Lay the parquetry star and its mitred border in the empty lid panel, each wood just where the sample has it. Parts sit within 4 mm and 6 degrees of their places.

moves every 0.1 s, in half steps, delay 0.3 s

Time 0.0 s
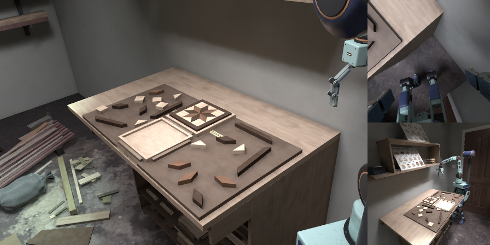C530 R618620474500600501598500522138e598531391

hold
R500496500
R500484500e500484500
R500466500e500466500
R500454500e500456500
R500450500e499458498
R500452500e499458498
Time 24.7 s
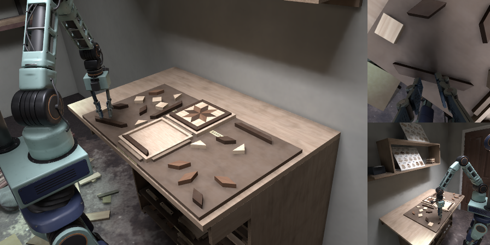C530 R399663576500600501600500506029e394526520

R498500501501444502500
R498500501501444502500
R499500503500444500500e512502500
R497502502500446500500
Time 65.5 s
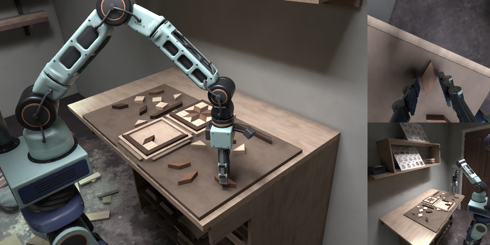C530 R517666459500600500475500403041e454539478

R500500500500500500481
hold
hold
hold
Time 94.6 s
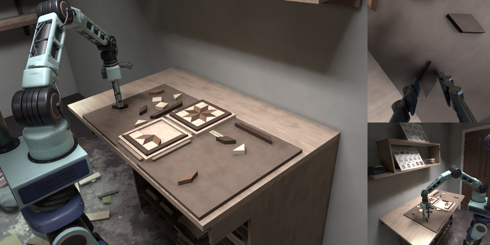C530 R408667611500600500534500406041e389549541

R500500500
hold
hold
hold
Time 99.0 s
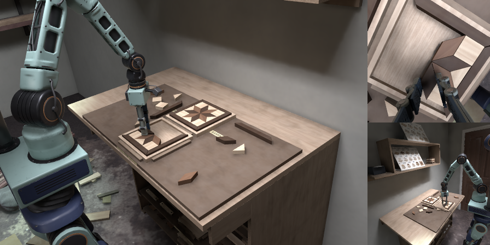C530 R447665539500600500486500401030e408522510

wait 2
R500492500
R501486502500498500500
R496482514500490500500
R491482528500480500505
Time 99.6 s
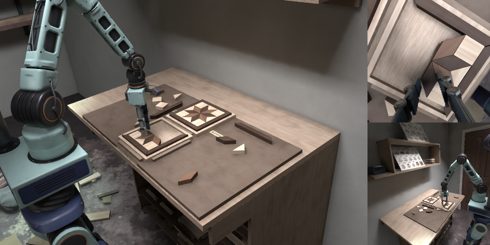C530 R447665539500600500486500401036e408522510

R482488549500468500500
R476494564500458500500
R474502572498452501500
R474506572500450500500
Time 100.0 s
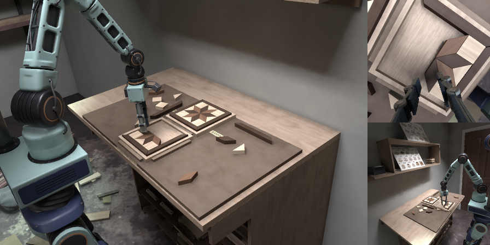C530 R446662542500600500493500400037e406521509

R475508569500454500500e493520532
R477508561500460500500
R485508543501472502500
R492506523503484501500
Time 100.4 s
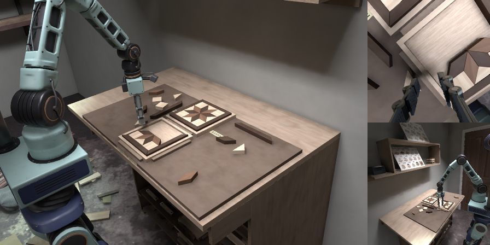C530 R440661557500600499528499404041e405524514

R499504507
R498502501
hold
hold
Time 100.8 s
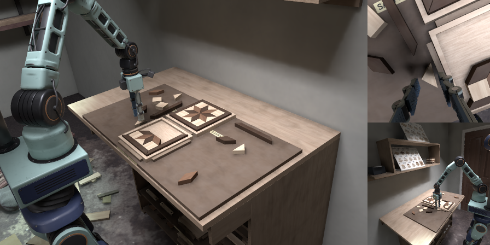C530 R437663566500600499549499413041e404527519

R499508498
R499518498
R500522500
R501520502
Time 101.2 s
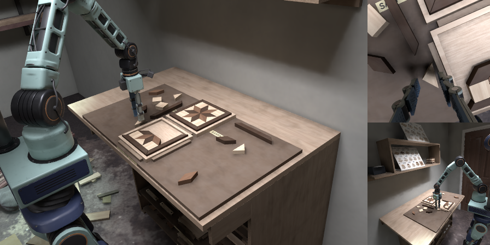C530 R437663567500600500549500413041e404527519

R500516500
R500510500
hold
R500500500500500500481
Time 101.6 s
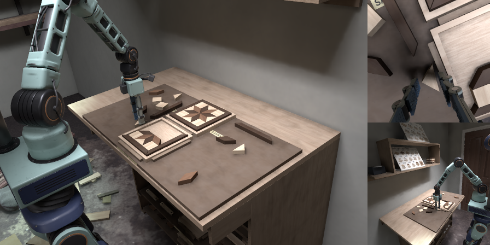C530 R436668566500600500549500413041e406529521

hold
hold
hold
hold
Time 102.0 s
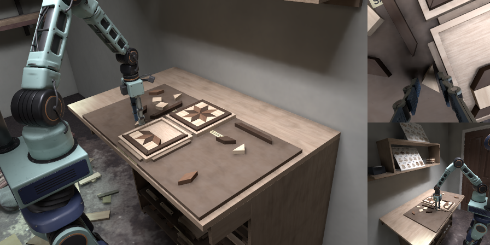C530 R436669566500600500549500413035e406530522

R500500500500500500491
R502498499
R502486499
R502470499
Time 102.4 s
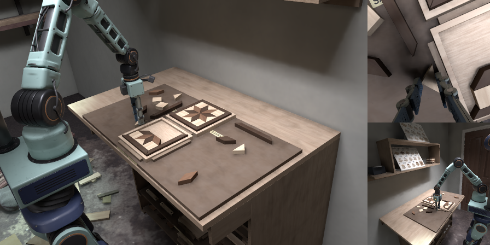C530 R436669566500600500549500413030e406530522

R504462491
R513462479
R531472453500496500500
R548486427498492501500
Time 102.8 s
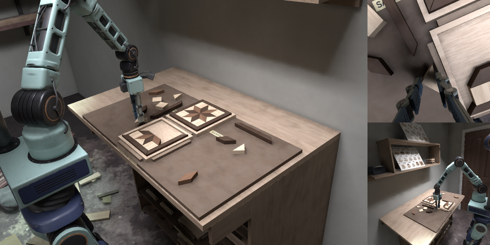C530 R437664566500600500549500413030e405528520

R560496411498492501500
R563498405500492500500
R563500405500492500500
R564502402498490501500
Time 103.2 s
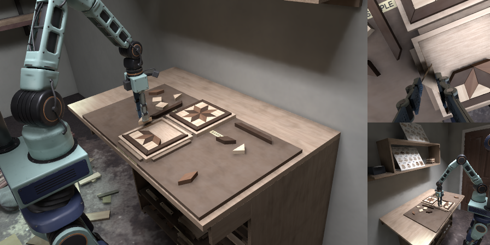C530 R445659554500600500552500415030e407523512

R560506411497492499500
R553506419499494498500
R536504445499496498500
R520504470
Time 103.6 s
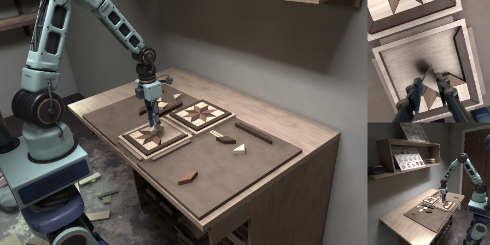C530 R459660533500600500558500418030e415520502

R508504489497498499500
hold
R500500500500500500500
hold
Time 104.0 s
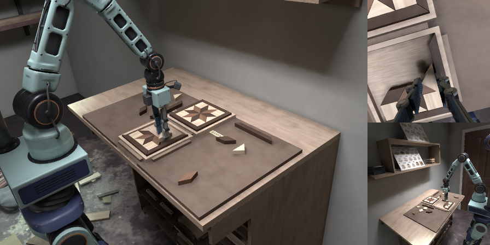C530 R466661523500600500560500420030e420520498

hold
R498504501
R498508501
R500510500
R500510500
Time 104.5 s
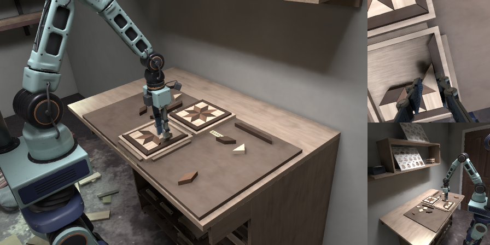C530 R466661523500600500560499420030e420520498

R499508498
R497508495
R496508493
R497508495
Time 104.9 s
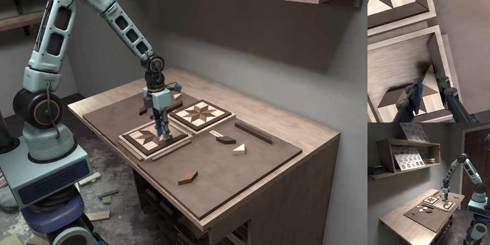C530 R465663523500600499560499420030e422521499

R498506497
R498504497
hold
R500500500500500500510
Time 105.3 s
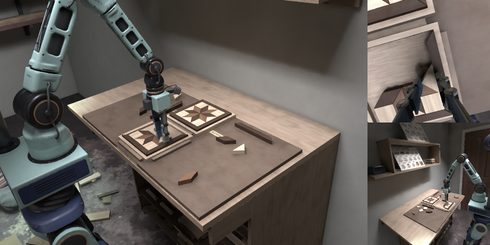C530 R465665522500600500560499420030e422522499

R500498500500500500506
hold
R500500500
hold
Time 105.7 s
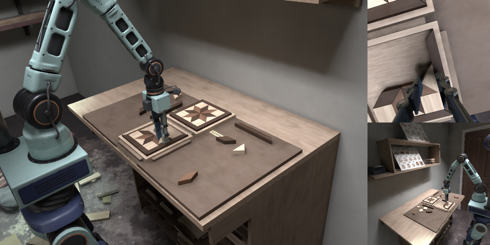C530 R465665521500600500560499420032e423522499

hold
R500494500
R503486498
R521482493
R548482487500500500505
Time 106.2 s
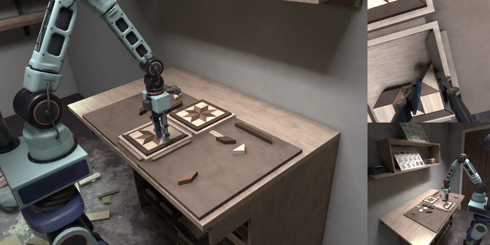C530 R465665521500600500560499420036e422522499

R580488478
R604494469500498500500
R617500464
R622500464500498500500e565540498
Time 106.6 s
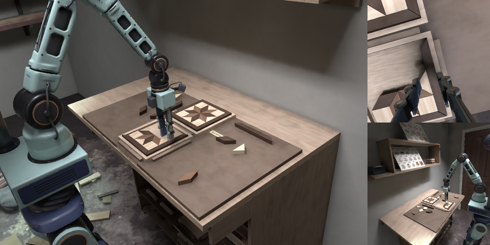C530 R472661519500600500560499420038e423521497

R625500464
R621502466
R622504464
R620506465501498497500
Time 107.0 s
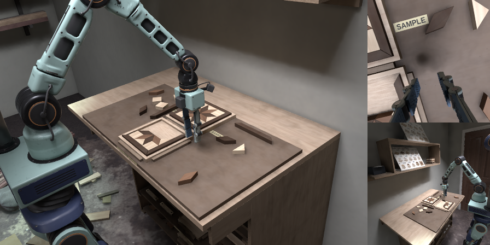C530 R497660512499600500561500421041e436528495

R613508469
R600508474499498498500
R570508481
R536506491
